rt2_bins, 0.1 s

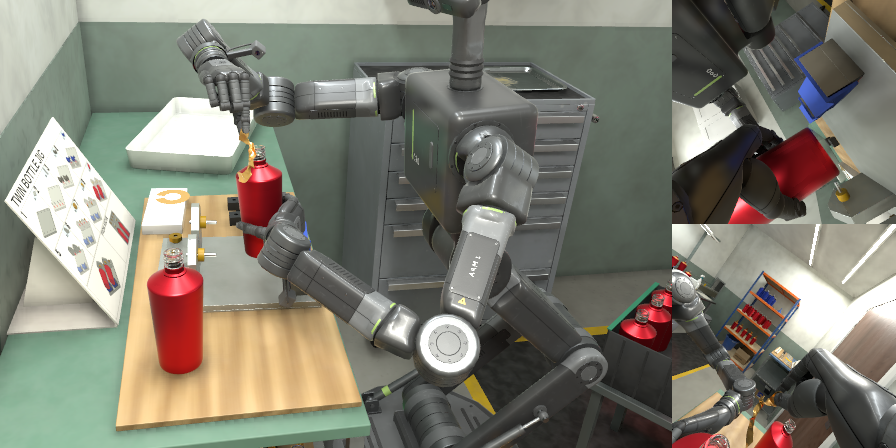R 457 83 367, -13 56 -81, -17 80 58, 0, tips 14 41 125, 16 53 126, 6 44 68, -10 41 61, -21 40 55. L 418 28 156, 52 -84 -17, 85 52 3, 70, tips 15 0 124, 22 -84 126, 5 -85 126, -12 -86 121, -26 -89 109. Base. Camera 554 1194 762, -21 -86 -46, -98 21 5

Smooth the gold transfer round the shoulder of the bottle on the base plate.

0 124 128 134 130 129 128 255 128 128 128 128 128 128 128 128 128 128 128 128 128 128 128 128 129 129 130 129 130 109 128 128 128 128 128 128 128 128 128 128 128 128 128 128 128 128 128 128
